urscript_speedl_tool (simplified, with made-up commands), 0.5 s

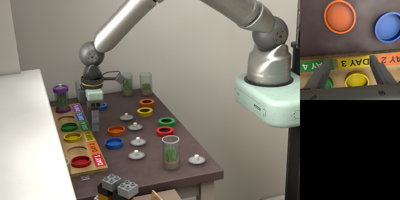R -210 606 1411, -7 100 -2, 27 0 -96, 69. Camera 659, -2 36 93, 100 5 0

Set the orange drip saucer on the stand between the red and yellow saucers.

speedl(in_tool([0.132, -0.020, 0.012, 0.00, 0.12, 0.00]), a=5)
rq_move(96)
